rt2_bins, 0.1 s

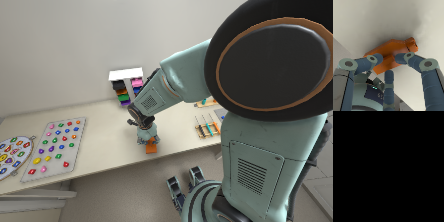R 305 177 50, -4 2 -100, 25 -97 -3, 27, tips 0 -19 146, 18 11 146, -20 13 147. Base. Camera 49 182 612, 57 -22 -79, -37 -93 0

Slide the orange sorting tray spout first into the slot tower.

0 126 128 130 126 124 150 195 128 129 128 128 128 128 129 128 128 128 128 128
